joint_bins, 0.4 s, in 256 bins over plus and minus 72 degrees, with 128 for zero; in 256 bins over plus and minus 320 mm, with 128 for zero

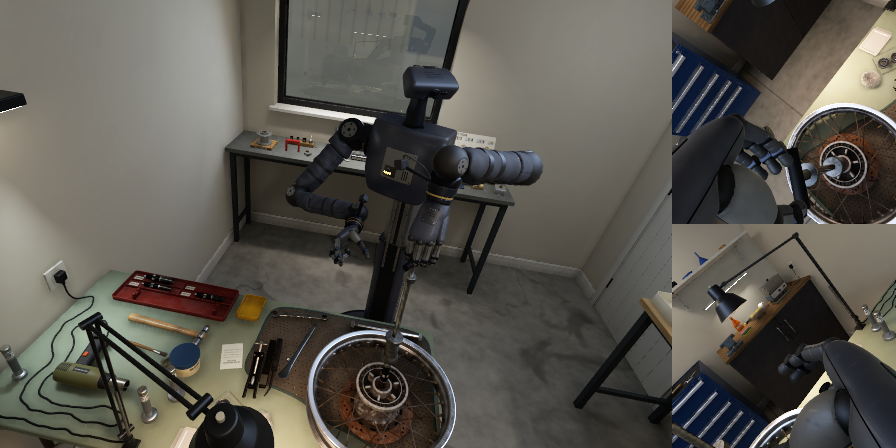R joints 36 26 -74 122 -29 -71 152, 501 45 443, 57 78 -25, 81 -59 0, 75, tips 15 2 124, 24 92 126, 6 92 125, -10 41 65, -22 39 59. L joints 121 35 -108 66 103 -86 34, 621 250 646, -34 -3 -94, -94 -8 34, 35, tips 15 -22 124, 21 -72 125, 4 -72 125, -13 -72 121, -28 -74 109. Torso joints 923. Base. Camera 1359 403 1157, -75 -38 -54, -51 85 11

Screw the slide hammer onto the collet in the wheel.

128 128 128 128 128 128 128 198 128 128 128 128 128 128 128 128 128 128 128 128 128 128 128 132 122 117 128 125 115 205 93 128 128 128 128 128 128 128 128 128 128 128 128 128 128 128 128 128 128 128
